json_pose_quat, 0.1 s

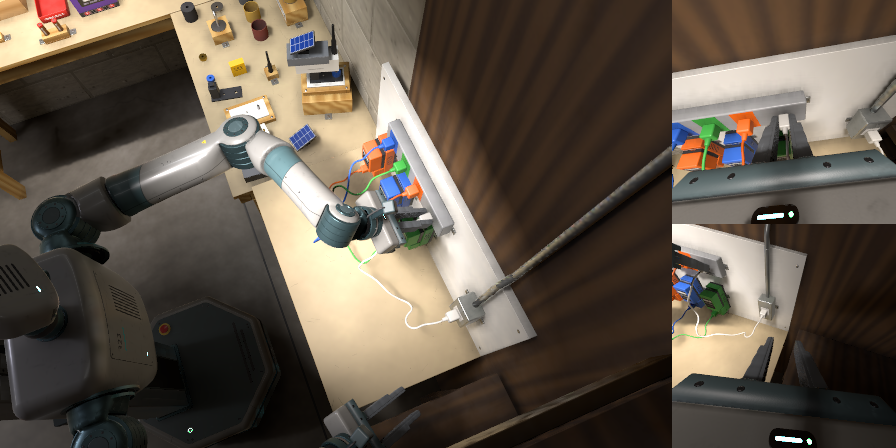R 613 -376 318, 75 16 -64, 21 -98 0, 39. L 820 -28 278, 79 0 -61, 0 -100 -1, 19. Base. Camera 522 -335 1278, 10 34 -93, 93 -37 -3
{"right": {"position": [0.613, -0.376, 0.318], "rotation": [0.046, -0.901, -0.094, -0.421], "gripper": 0.039}, "left": {"position": [0.820, -0.028, 0.278], "rotation": [0.002, -0.898, 0.002, -0.439], "gripper": 0.019}, "base": [0.000, 0.000, 0.000]}

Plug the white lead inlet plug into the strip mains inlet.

{"right": {"position": [0.615, -0.376, 0.316], "rotation": [0.046, -0.901, -0.093, -0.420]}, "left": {"position": [0.818, -0.028, 0.278], "rotation": [0.001, -0.895, 0.001, -0.446], "gripper": 0.000}}
